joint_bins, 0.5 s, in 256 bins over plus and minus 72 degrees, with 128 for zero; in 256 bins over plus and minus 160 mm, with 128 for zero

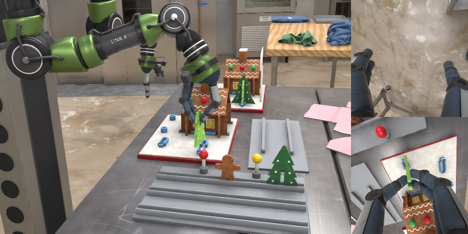R joints -16 -3 111 -17 -75 -153, 476 -134 993, -6 0 -100, -98 20 6, 1, tips 0 -10 145, 12 8 147, -12 8 146. L joints 82 -3 89 0 -103 -1, 134 597 859, 6 38 -92, -14 -91 -39, 126, tips 0 75 145, 12 -74 147, -12 -74 147. Torso joints 788. Base. Camera 653 -1046 1334, -24 91 -35, 97 24 -3

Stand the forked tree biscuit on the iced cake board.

127 128 126 133 132 118 0 128 128 128 128 128 128 128 128 128 128 128 128 128 128 128 255 128 128 128 128 128 128 128 128 128 128 128 128 128
